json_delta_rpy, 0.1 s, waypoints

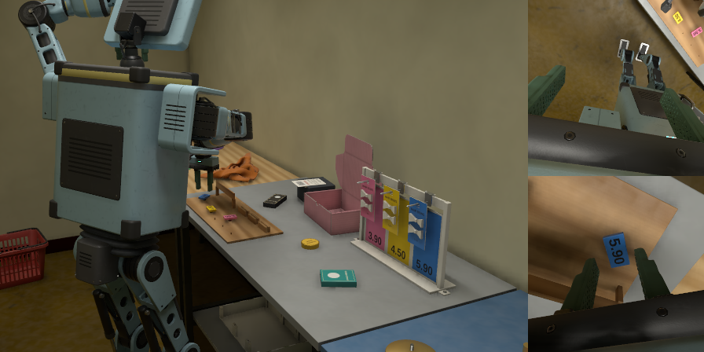R 462 103 61, -1 0 -100, -8 100 0, 42. L 269 247 557, 0 0 -100, 0 -100 0, 110. Base. Camera -1227 -1265 747, 80 52 -28, 54 -84 0

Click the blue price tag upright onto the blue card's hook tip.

{"right": {"position": {"x": 1.6, "y": 0.6, "z": -29.8}, "rotation": {"roll": -0.5, "pitch": -0.1, "yaw": -0.5}}, "left": {"position": {"x": 0.1, "y": 0.0, "z": -0.3}, "rotation": {"roll": 0.0, "pitch": 0.1, "yaw": 0.0}}, "base": {"forward": -0.3, "left": 0.0, "turn_left": 0.0}}
